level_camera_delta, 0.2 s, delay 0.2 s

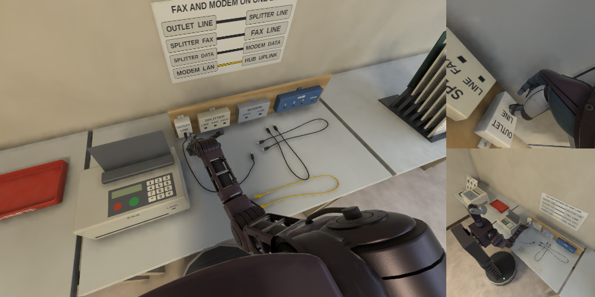R -132 593 465, -56 14 82, 4 99 -14, 15, tips 13 20 104, 13 59 105, 5 37 63, -9 34 55, -19 34 49. Base. Head -19 55. Camera 655, 0 82 57, 100 0 0

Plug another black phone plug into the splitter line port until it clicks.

R579494473501494477499t500500500i500500500m500500500l500500500 B500500500
